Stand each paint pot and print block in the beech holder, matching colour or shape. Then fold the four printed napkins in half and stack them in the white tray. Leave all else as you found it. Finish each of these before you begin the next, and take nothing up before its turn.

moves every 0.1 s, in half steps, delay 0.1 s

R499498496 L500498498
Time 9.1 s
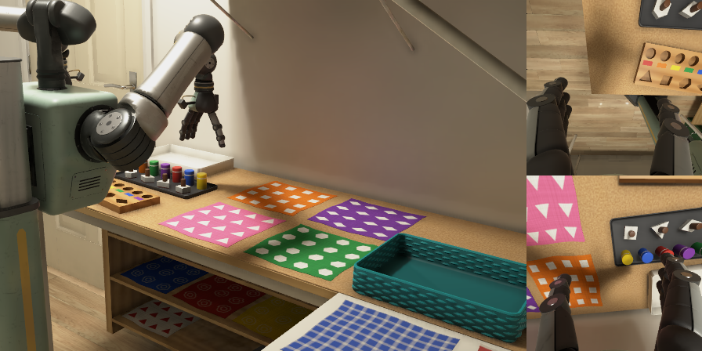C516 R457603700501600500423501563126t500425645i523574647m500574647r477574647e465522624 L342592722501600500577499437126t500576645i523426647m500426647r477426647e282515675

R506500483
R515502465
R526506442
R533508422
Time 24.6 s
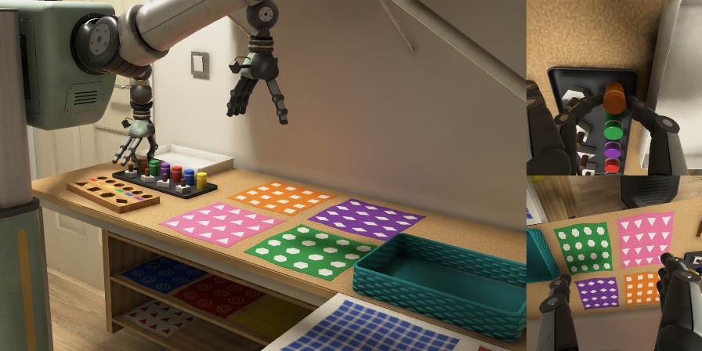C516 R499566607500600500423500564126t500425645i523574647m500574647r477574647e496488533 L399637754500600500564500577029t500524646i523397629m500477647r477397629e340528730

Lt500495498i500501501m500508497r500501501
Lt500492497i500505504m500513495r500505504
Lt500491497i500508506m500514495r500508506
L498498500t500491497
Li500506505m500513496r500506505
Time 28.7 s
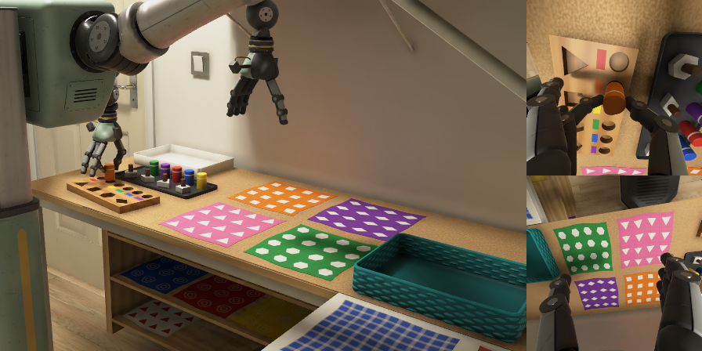C516 R499566607500600500423500564126t500425645i523574647m500574647r477574647e497487534 L382631707500600500564500577027t500523645i523421645m500479646r477421645e320527729

hold
hold
L500502500
L500504500
L500506498
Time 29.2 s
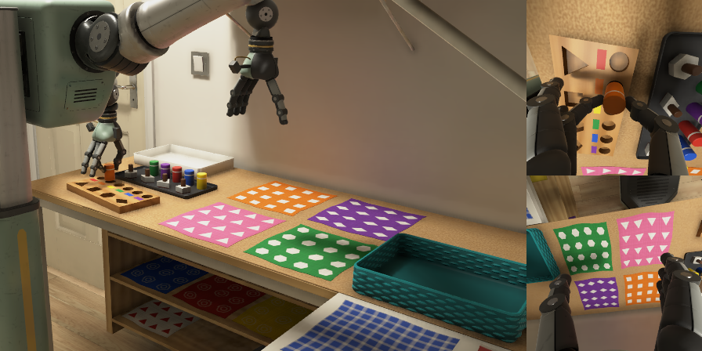C516 R499566607500600500423500564126t500425645i523574647m500574647r477574647e497487534 L382631707500600500564500577027t500523645i523421645m500479646r477421645e320527729

L500508498
L500508498
L498508498
L498508498
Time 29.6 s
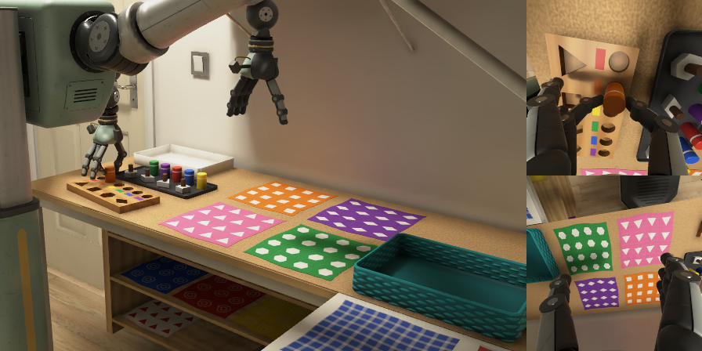C516 R499566607500600500423500564126t500425645i523574647m500574647r477574647e497487534 L382633707499600500564500577027t500523645i523421645m500479646r477421645e321528729

L498508500
L500508500
L500508498
hold
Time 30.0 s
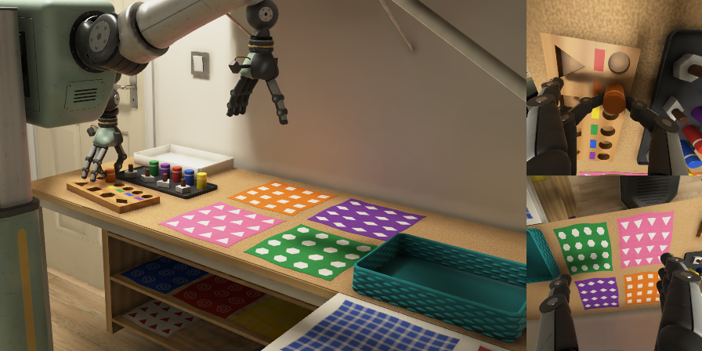C516 R499566607500600500423500564126t500425645i523574647m500574647r477574647e497487534 L382635707500600500564500577027t500523645i523421645m500479646r477421645e321529729

L498502498
hold
hold
Lt500494498i500501500m500510497r500501500
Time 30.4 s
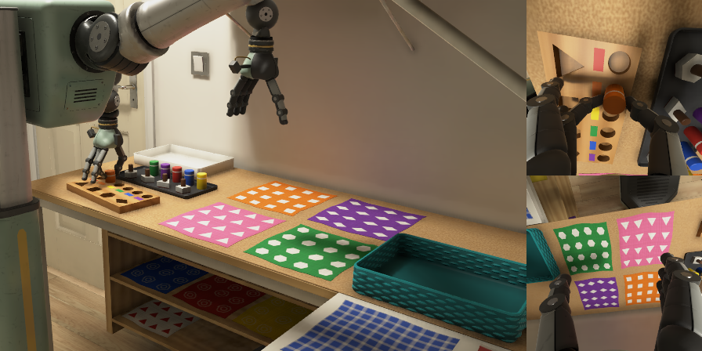C516 R499566607500600500423500564126t500425645i523574647m500574647r477574647e497487534 L382636707500600500564500577027t500523645i523421645m500479646r477421645e322530729

Lt500498499i500501500m500504499r500501500
Lt500501500i500499500m500499500r500499500
Li500499500r500499500
Lt500501500m500499500
Lm500499500
Lt500503500m500497500
Lt500507500i500492496m500494500r500492496
Lt500510500i500487492m500491500r500487492
Li500484489r500484489
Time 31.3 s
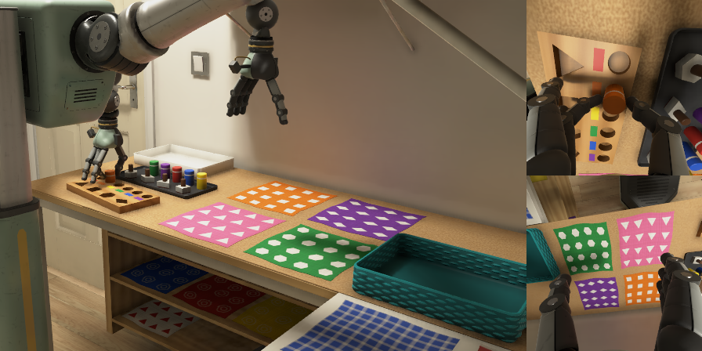C516 R499566607500600500423500564126t500425645i523574647m500574647r477574647e497487534 L382636707500600500564500577036t500527645i523419644m500474647r477419644e322530729

Li500485489m500495500r500485489
Li500489492r500489492
hold
Li500497497r500497497
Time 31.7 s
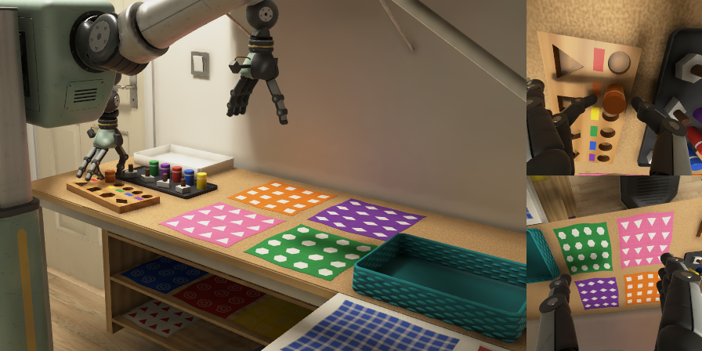C516 R499566607500600500423500564126t500425645i523574647m500574647r477574647e497487534 L382636707500600500564500577050t500535645i523401632m500467647r477401632e322530729

hold
hold
Li500499499
hold
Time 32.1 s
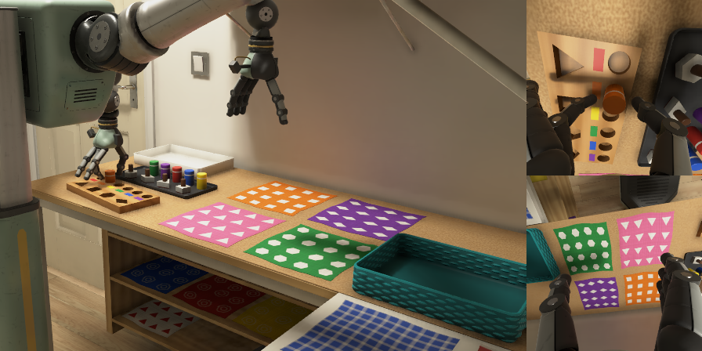C516 R499566607500600500423500564126t500425645i523574647m500574647r477574647e497487534 L382636707500600500564500577051t500535645i523398629m500467647r477398629e322530729

Lr500499500
Li500499500
hold
L498496500
L498482500
L500464500
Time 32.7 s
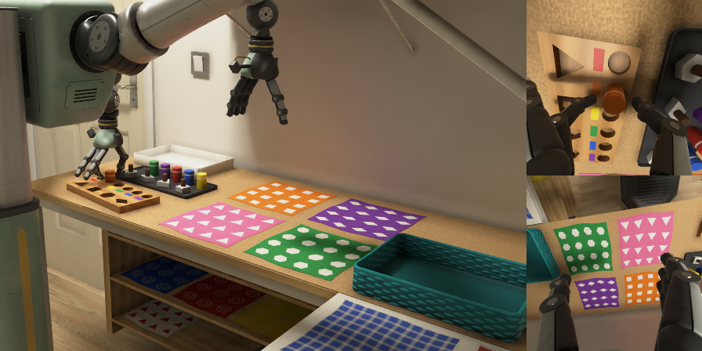C516 R499566607500600500423500564126t500425645i523574647m500574647r477574647e497487534 L382636707500600500564500577051t500535645i523397629m500467647r477397629e322530729

L508450511
L518450528
L533468544500498500500
L543488556
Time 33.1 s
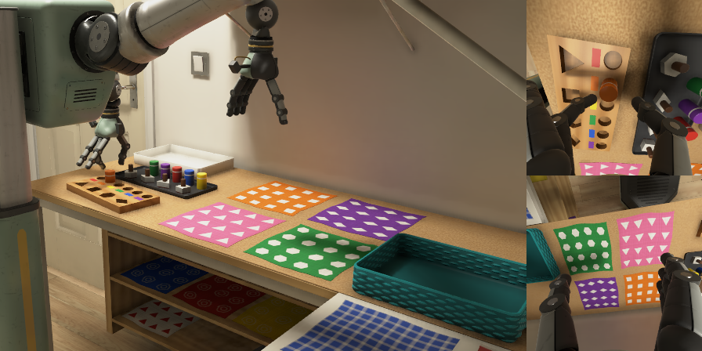C516 R499566607500600500423500564126t500425645i523574647m500574647r477574647e497487534 L384626710500600500564500577051t500535645i523397629m500467647r477397629e321525729

L547498560500498500500e537490507
L545500560
L545498562
L545498562502498500500
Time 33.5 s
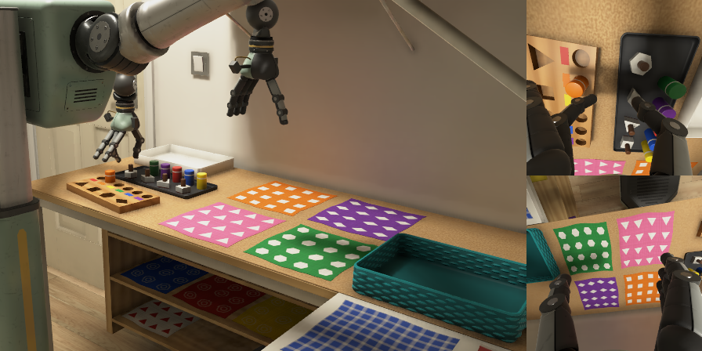C516 R499566607500600500423500564126t500425645i523574647m500574647r477574647e497487534 L394625724500600499563501578051t500535645i523397629m500467647r477397629e328523730

L543500560
L543500560500498500500
L545506560
L540516553502498498500
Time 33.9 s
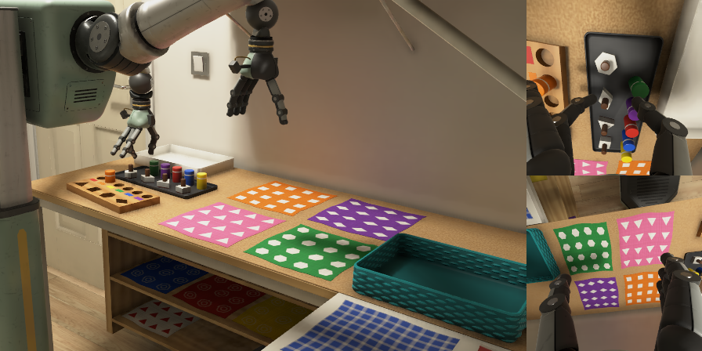C516 R499566607500600500423500564126t500425645i523574647m500574647r477574647e497487534 L404625738499600499562501579051t500535645i523397629m500467647r477397629e338524730

L523536531e538514497
L508550511e528524498
L500544502
L496530499
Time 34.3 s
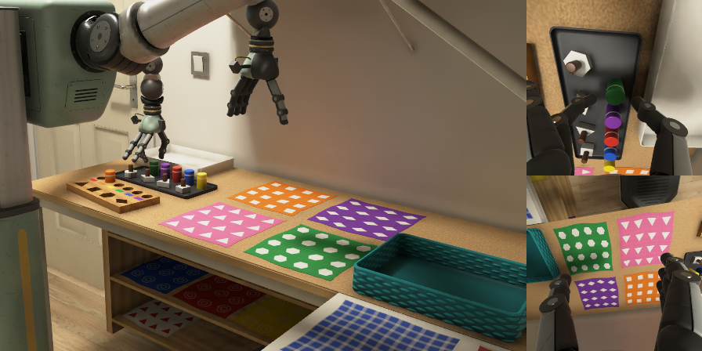C516 R499566607500600500423500564126t500425645i523574647m500574647r477574647e497487533 L410633746500600500561500579051t500535645i523397629m500467647r477397629e347527729

L498514498500500500500
hold
hold
hold
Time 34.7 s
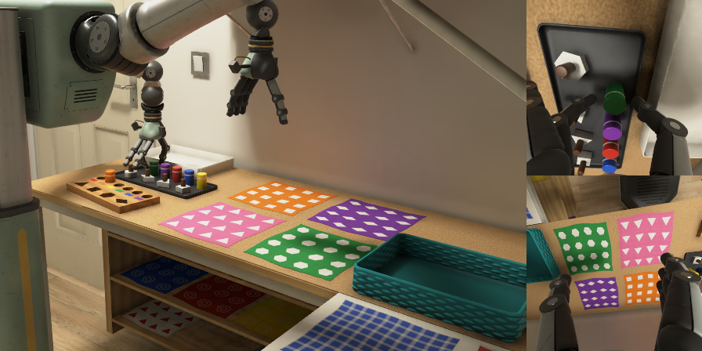C516 R499566607500600500423500564126t500425645i523574647m500574647r477574647e497487533 L410637746500600500561500579051t500535645i523397629m500467647r477397629e348530729

Lt500497500m500503500
L500498500t500495500m500505500
hold
Lt500495500m500505500
Lt500495500m500505500
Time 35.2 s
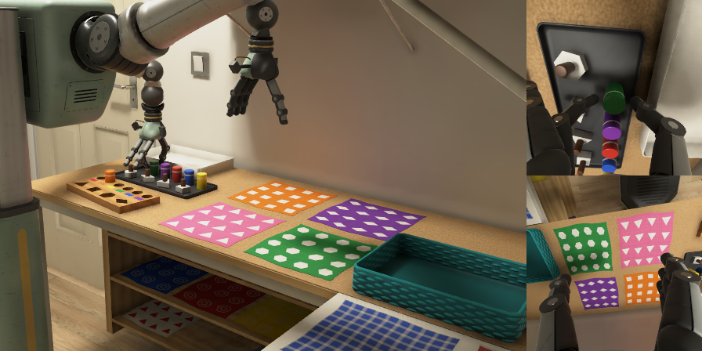C516 R499566607500600500423500564126t500425645i523574647m500574647r477574647e497487533 L411637746500600500561500579044t500532645i523397629m500470647r477397629e348530729

Lt500495500m500505500
Lt500495500m500505500
Lt500495500m500505500
Lt500495500m500505500
